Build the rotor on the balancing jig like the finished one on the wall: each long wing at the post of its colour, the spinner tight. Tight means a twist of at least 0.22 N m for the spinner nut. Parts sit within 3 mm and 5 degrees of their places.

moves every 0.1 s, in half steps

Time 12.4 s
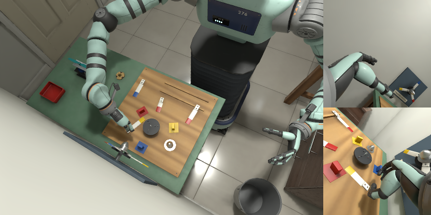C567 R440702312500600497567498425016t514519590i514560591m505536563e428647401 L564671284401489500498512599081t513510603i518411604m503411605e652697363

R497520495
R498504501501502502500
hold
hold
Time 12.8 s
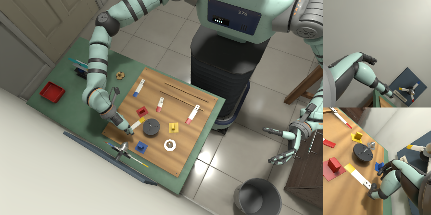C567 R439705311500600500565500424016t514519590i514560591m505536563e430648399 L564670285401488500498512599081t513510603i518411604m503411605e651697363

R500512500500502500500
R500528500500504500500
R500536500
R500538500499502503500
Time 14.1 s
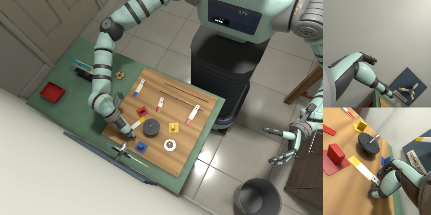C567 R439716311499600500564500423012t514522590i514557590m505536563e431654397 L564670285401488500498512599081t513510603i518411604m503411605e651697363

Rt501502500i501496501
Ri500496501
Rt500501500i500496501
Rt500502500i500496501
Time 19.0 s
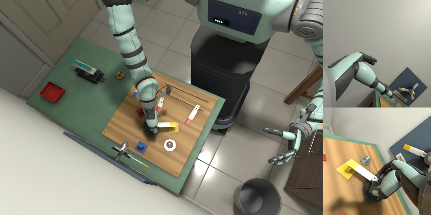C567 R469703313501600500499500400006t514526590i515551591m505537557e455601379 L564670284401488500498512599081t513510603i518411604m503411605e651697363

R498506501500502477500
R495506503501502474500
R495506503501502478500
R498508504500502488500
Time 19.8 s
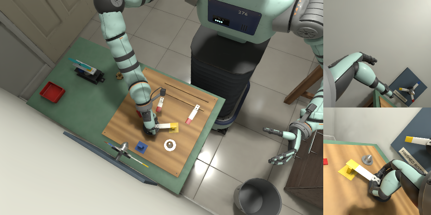C567 R469708313518598501497501400006t514526590i515551591m505537557e446609382 L564670284401488500498512599081t513510603i518411604m503411605e651697363

R499502503
R499500503
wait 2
Rt500501500i500498499
R499498503t500500501i500499500
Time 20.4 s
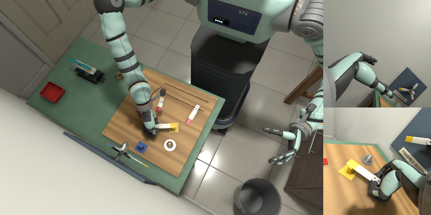C567 R469708313518598501497501400006t514526590i515551591m505537557e446609382 L564670284401488500498512599081t513510603i518411604m503411605e651697363

Rt500499500i500501500
R502492503t500498500i500502500
R507470508494496501500t500497500i500503500
R516448511486490504500t500497500i500503500
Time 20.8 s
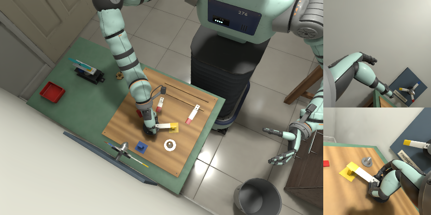C567 R470704313518598498499498400010t514523590i515553591m505537557e446608383 L564670284401488500499512599081t513510603i518411604m503411605e651697363

R540450523471476513500t499495501i499506500m500500502e460506545
R560462534455464522500t500496500m500499504e440540552
R569470538451460527500i499504500m500499504
R574478537455456530500m500500503
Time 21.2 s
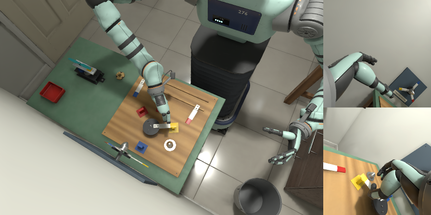C567 R483696319504595470528470409016t514519590i514559591m505536560e436612393 L564670285401488500499512599081t513510603i518411604m503411605e651697363

R578488537473452528500m500500502
R584496535493450527500
R585506533518448522500e560448445
R577512531537450515500e582432439 Le496502498
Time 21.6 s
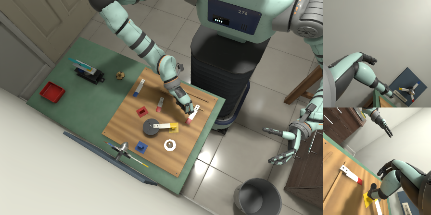C567 R501696326499596471566479427017t514519590i514559591m505536562e441609388 L564670284401488500499512599081t513510603i518411604m503411605e651697363

R567514525545456508500e583446443
R557518521542462503500e576472447
R540522516531472500500
R521528511519482500500
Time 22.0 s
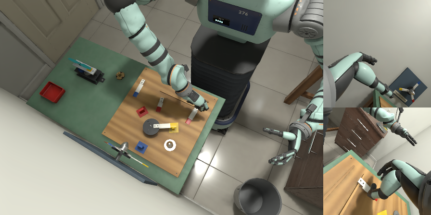C567 R512702331500600498582499443017t514519590i514559591m505536562e457602377 L564670284401488500498512599081t513510603i518411604m503411605e651697363

R509516506508492498500
hold
R499498503500500500500
hold
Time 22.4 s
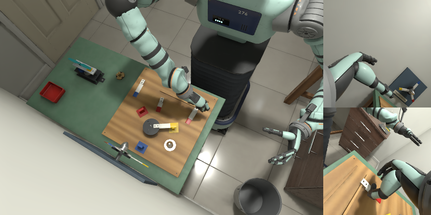C567 R512704332500600500584500445017t514519590i514559591m505536562e458604375 L564670285401488500499512599081t513510603i518411604m503411605e651697363

R501500502
R499510505500502500500
R497524507500504500500
R497536507
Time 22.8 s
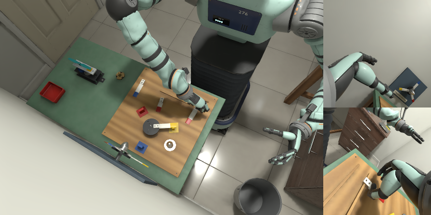C567 R512708332500600500583500444017t514519590i514559591m505536562e458606374 L564670284401488500498512599081t513510603i518411604m503411605e651697363

R499540505
R499532503
R499520503
R499508503
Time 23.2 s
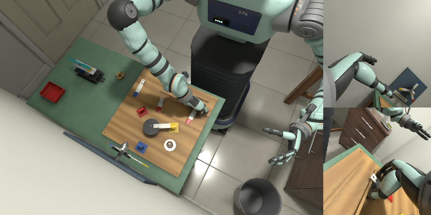C567 R512715332500600500583500444017t514519590i514559591m505536562e456613372 L564670284401488500499512599081t513510603i518411604m503411605e651697363

R499500503
hold
Rt500500501
Rt500502501i500497500
Rt501504500i501495500
Rt501505500
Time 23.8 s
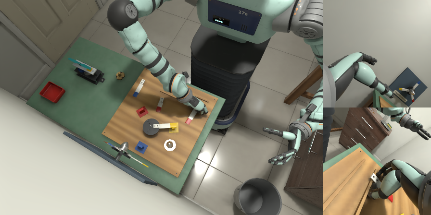C567 R512715332500600500583500444014t513520591i514557591m505536562e456613372 L564670284401488500499512599081t513510603i518411604m503411605e651697363

Ri500495500
Ri500495500
Rt501502500i500495500
Rt501502500i501495500
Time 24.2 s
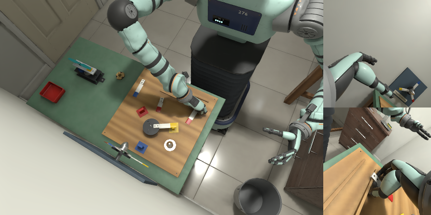C567 R512715332500600500583500444007t514524590i515551592m505536562e456613372 L564670284401488500499512599081t513510603i518411604m503411605e651697363

Rt501500500i500499500
Rt501501499i501498499
Rt501504498i501496497m500500498
Rt501503499i501497498m500500497
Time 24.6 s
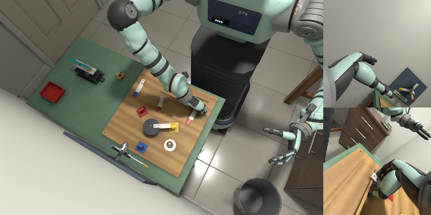C567 R512715332500600500583500444006t514525590i516550591m505536562e456613372 L564670284401488500498512599081t513510603i518411604m503411605e651697363

Ri500497499
Rm500500497
hold
Rm500500497
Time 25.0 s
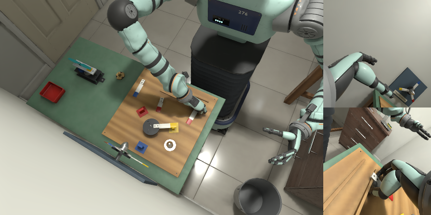C567 R512715332500600500583500444006t514525590i515550592m505536558e456613372 L564670284401488500499512599081t513510603i518411604m503411605e651697363

R499494503
R499470503
R496444500500504500500
R480434498500522500500m500500501
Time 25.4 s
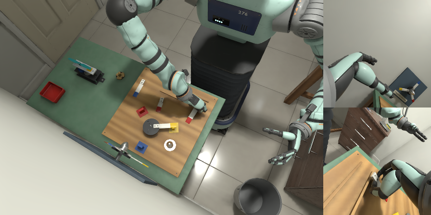C567 R512709332500600500582500443006t515525590i515550592m506536556e457608374 L564670284401488500499512599081t513510603i518411604m503411605e651697363

R464436494500542500500
R449452489500556500500
R443470487500562500500
R441482487500566500500e510472513
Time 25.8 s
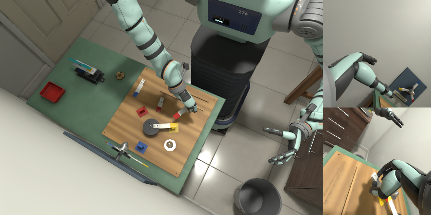C567 R502698330500600500554500416006t515525590i515550592m505536557e456597380 L564670285401488500499512599081t513510603i518411604m503411605e651697363

R440488485501568502500
R441494487501568502500
R439496488498568501500
R438496486498568501500e495508499
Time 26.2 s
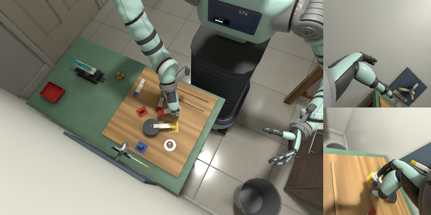C567 R488697326501600500504500400006t515525590i515550592m505536557e459593382 L564670284401488500498512599081t513510603i518411604m503411605e651697363

R440498485499566503500e483518499
R440498485501568502500e479528496
R441498487501568502500e476534496
R439500488499566503500e478534495
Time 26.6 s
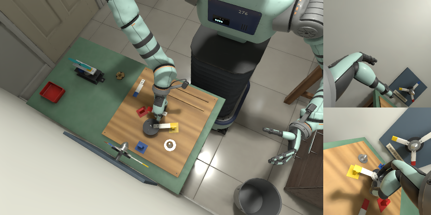C567 R475697322501600500454501411006t515525590i515550592m505536557e454597382 L564670284401488500499512599081t513510603i518411604m503411605e651697363

R441502487498566501500e477542493
R446506488500562500500e486540488
R450512491501556502500e504528479
R468522494501538502500e509526476 Le496500498
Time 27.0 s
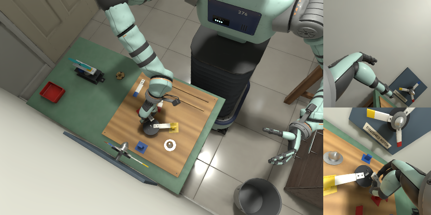C567 R462699319501600500418501442006t515525590i515550592m505536557e451604380 L564670284401488500498512599081t513510603i518411604m503411605e651697363

R485530498498518501500e500534481
R493520500498508501500e497528490
hold
R499498503
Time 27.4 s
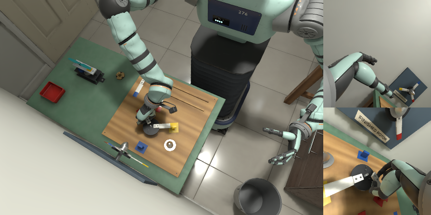C567 R460703318500600500413500450006t515525590i515550592m505536557e451609378 L564670284401488500498512599081t513510603i518411604m503411605e651697363

hold
R501498502503498501500t499501500
R499500503515496510500
R499502503526494517500
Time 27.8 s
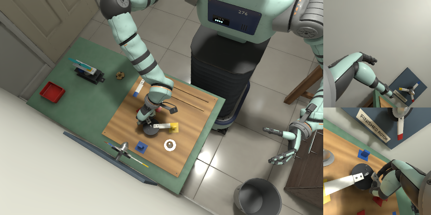C567 R460704319497600505414500449006t514525591i515550592m505536557e453609376 L564670285401488500498512599081t513510603i518411604m503411605e651697363

R499504503530494519500
R500504504526494517500
R500510504515496510500
R499516503
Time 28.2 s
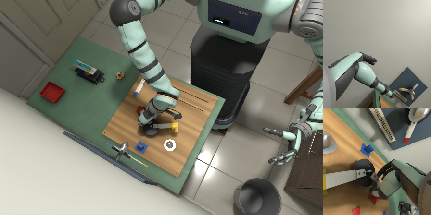C567 R460705320485596523416500445006t514525591i515550592m505536557e459611371 L564670284401488500498512599081t513510603i518411604m503411605e651697363

R498514504
R499508503
R499504503
hold
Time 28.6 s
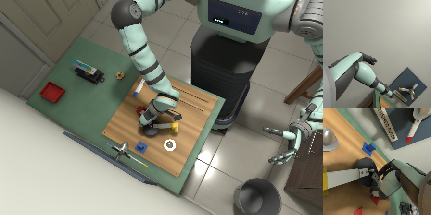C567 R460707320485596523416500445006t513525591i515550591m505536557e459613370 L564670285401488500499512599081t513510603i518411604m503411605e651697363

hold
R498500501501508497500
R498496501501512495500
R498494501500508496500
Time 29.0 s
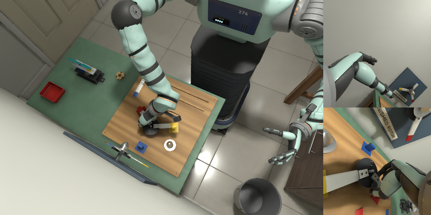C567 R460707320488596524414502449006t513525591i515550591m505536557e459613370 L564670284401488500498512599081t513510603i518411604m503411605e651697363

R498492501
hold
hold
hold
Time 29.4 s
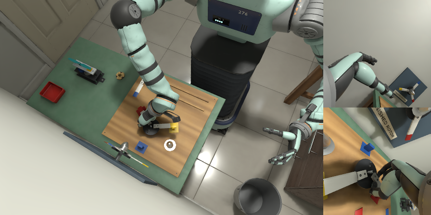C567 R460707319489597524413502450006t513525591i515550592m506536557e459613370 L564670284401488500498512599081t513510603i518411604m503411605e651697363

hold
R499496503503502501500
R500494504504504500500
R500498504
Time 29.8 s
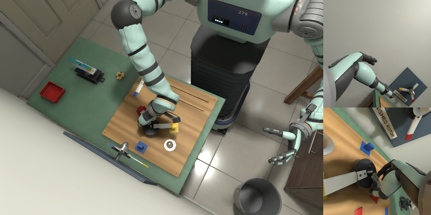C567 R460706319490596526412503452006t513525591i515550592m506536557e460613370 L564670284401488500498512599081t513510603i518411604m503411605e651697363

R499502503
R499506503t501502498i500498499
R499506503
hold
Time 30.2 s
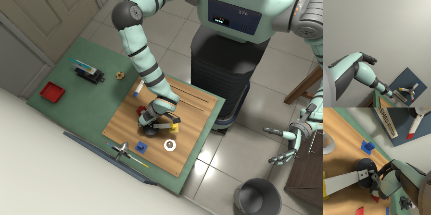C567 R460707320490596526412503452005t514525590i515550591m506536557e460614369 L564670285401488500499512599081t513510603i518411604m503411605e651697363

hold
hold
Rt500501500i500499500
R499500503t499500500i500500501
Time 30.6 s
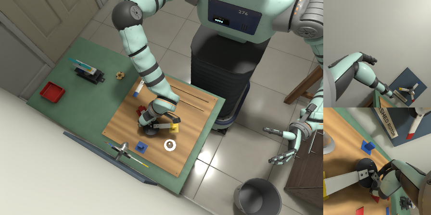C567 R460707320489596526412503452005t514526590i515550591m506536557e460614369 L564670285401488500499512599081t513510603i518411604m503411605e651697363

R499498503t500499500i500501500
Rt500498500i500502500
R499498503t500497500i500503500
R499496503t500497500i500503500
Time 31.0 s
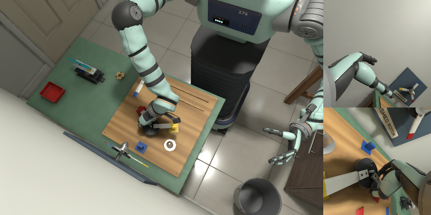C567 R460707320490596526412504452008t514523590i515552590m505536557e460614369 L564670284401488500498512599081t513510603i518411604m503411605e651697363

Rt500495500i499509501m500500502
Rt500497500m500500504
Rm500500504
Ri499503500m500500503
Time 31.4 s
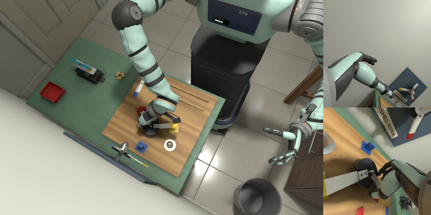C567 R460707320490596526412504452016t514519590i514560591m505536561e460613369 L564670284401488500498512599081t513510603i518411604m503411605e651697363

Rm500500502
Re472532508
Ri499501501e444562520
Ri500499500e442578523
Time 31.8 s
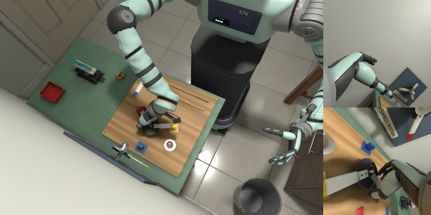C567 R460707319490596526412504452017t514519590i514561591m505536562e454619372 L564670284401488500499512599081t513510603i518411604m503411605e651697363

Ri500499500e448582527
Re459588525
Ri500499500e467594527
Re479596524
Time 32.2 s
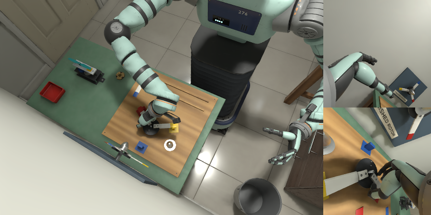C567 R460707319490596526412504452016t514519590i514560591m505536562e444638377 L564670284401488500499512599081t513510603i518411604m503411605e651697363

R499498503e490598522
Re502600522
Re512602521
Re524602521
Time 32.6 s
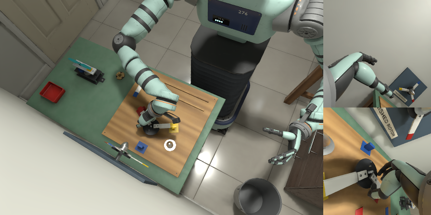C567 R460707319490596526412504452016t514519590i514559591m505536562e444659382 L564670284401488500499512599081t513510603i518411604m503411605e651697363

Re536602518
R500486507497496502500e524564516
R498464513494490501500e486500515
R495454526486474499500e453474538
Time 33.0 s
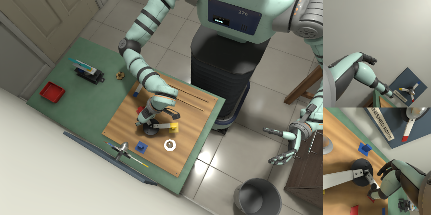C567 R459702321489597522416502446016t514519590i514559591m505536562e446670386 L564670284401488500499512599081t513510603i518411604m503411605e651697363

R494460544475454497500e437498582
R492470556467440499500e439522616
R491478559465434505500e445518634
R491482559468432510500
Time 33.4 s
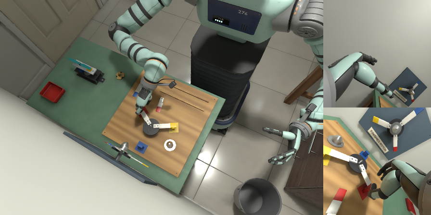C567 R457697331484598491448484416016t514519590i514559591m505536562e433671409 L564670285401488500499512599081t513510603i518411604m503411605e651697363

R491486559470432516500
R493488558476432519500
R492490561486430520500
R492496561495428519500
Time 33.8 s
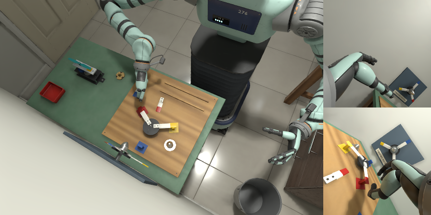C567 R455695344481593468500468405016t514519590i514559591m505536562e424660439 L564670285401488500499512599081t513510603i518411604m503411605e651697363

R492500561508428516500
R492504556517432513500
R491504547521442508500
R487504541524450504500
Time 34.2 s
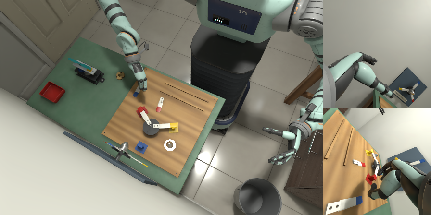C567 R454696355486595473547482413016t514519590i514559591m505536562e423635451 L564670285401488500498512599081t513510603i518411604m503411605e651697363

R488504538526452501500
R491504536527452498500
R493508535526450496500
R495512538526448493500
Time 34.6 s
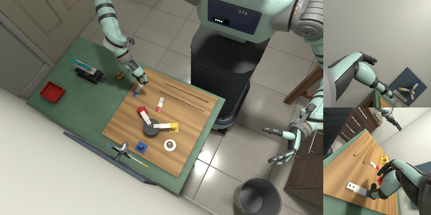C567 R452699364494599488575497434016t514519590i514559591m505536562e424629450 L564670285401488500499512599081t513510603i518411604m503411605e651697363

R495516538525448492500
R496526528519460493500
R498532515511476496500
R500520507
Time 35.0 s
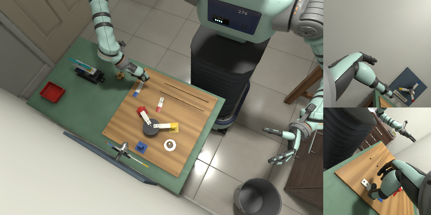C567 R451705369500600500589499455016t514519590i514559591m505536562e422635445 L564670284401489500499512599081t513510603i518411604m503411605e651697363

R500504504502498499500
hold
hold
hold
hold
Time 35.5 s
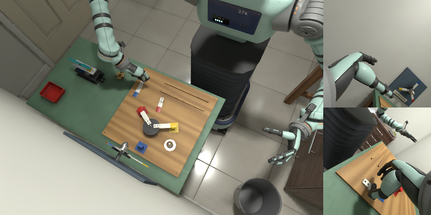C567 R451705369501600500590499455016t514519590i514559591m505536562e422636445 L564670285401489500499512599081t513510603i518411604m503411605e651697363

R502498499
hold
hold
hold
R501510502
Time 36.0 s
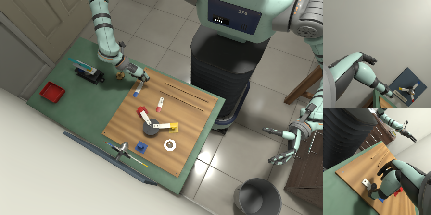C567 R451705369501600500589499455016t514519590i514559591m505536562e422636445 L564670285401488500499512599081t513510603i518411604m503411605e651697363

R501526502501500502500
R501536502e498516485
R502540503498500501500
R502530503
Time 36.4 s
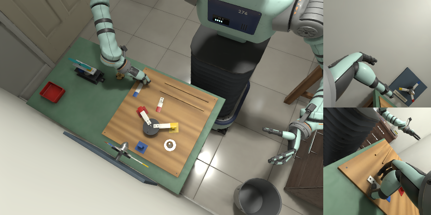C567 R451713369500600500590500456016t514519590i514559591m505536562e422639443 L564670284401489500499512599081t513510603i518411604m503411605e651697363

R501518502
R501508502
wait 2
Ri500501501
Rt501502500i500498501
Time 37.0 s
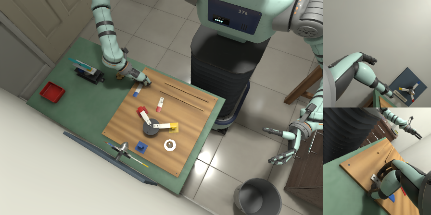C567 R451716369500600500590500455016t514519590i514559591m505536562e422641442 L564670285401488500499512599081t513510603i518411604m503411605e651697363

Rt501505500i501496501
hold
Ri500496501
Ri500496501
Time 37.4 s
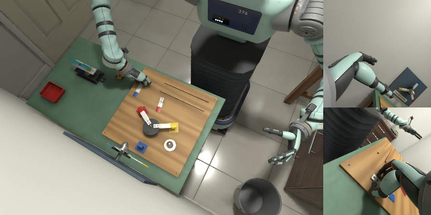C567 R451716369500600500590500455009t515524590i515554591m505536562e422641442 L564670285401488500499512599081t513510603i518411604m503411605e651697363

Rt500502500i500496501
Ri500496501
Rt500503501i500496501
Rt500499500i500499500
